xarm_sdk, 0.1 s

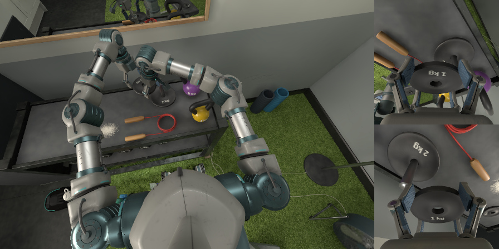R 574 63 997, 11 12 -99, -71 70 1, 79. L 649 141 1003, -11 -10 -99, 72 -70 -1, 80. Base. Head -12 66. Camera 95 -23 1589, 39 -8 -92, -20 -98 -1
right.set_servo_cartesian([574.3, 62.5, 996.5, 179.6, 9.1, -134.5])
right.set_gripper_position(703)
left.set_servo_cartesian([649.1, 140.5, 1003.4, -179.6, 8.8, 45.8])
left.set_gripper_position(704)
base.move(0.0, 0.0, 0.0)
head.move(-11.6, 66.0)

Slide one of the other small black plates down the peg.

right.set_servo_cartesian([577.4, 72.1, 1001.2, 179.8, 10.5, -134.5])
right.set_gripper_position(688)
left.set_servo_cartesian([643.3, 137.4, 1004.2, -179.9, 10.2, 44.9])
left.set_gripper_position(690)
base.move(0.2, -6.4, 0.0)
